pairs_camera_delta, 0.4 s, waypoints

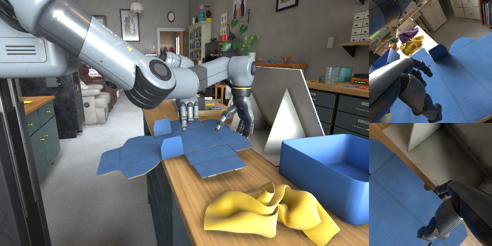R 146 36 788, -56 83 2, 75 49 44, 67, tips 17 5 124, 27 89 125, 6 89 125, -16 89 121. L -1 5 817, 0 96 27, -22 -27 94, 45, tips 17 -7 119, 28 -90 122, 6 -48 99, -13 -38 84. Base. Camera 1096, -1 -96 -27

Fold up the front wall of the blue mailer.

R: position x=+0 y=+0 z=+0 grip=+1 thumb thumb_x=+0 thumb_y=+0 thumb_z=+0 index index_x=+0 index_y=+0 index_z=+0 ring ring_x=+0 ring_y=+1 ring_z=+0 | L: position x=+0 y=+0 z=+0 grip=+51 thumb thumb_x=+0 thumb_y=+21 thumb_z=+3 index index_x=+2 index_y=-16 index_z=+1 middle middle_x=+0 middle_y=-60 middle_z=+26 ring ring_x=-5 ring_y=-65 ring_z=+37 | base forward=+0 left=+0 turn_left=+0.0
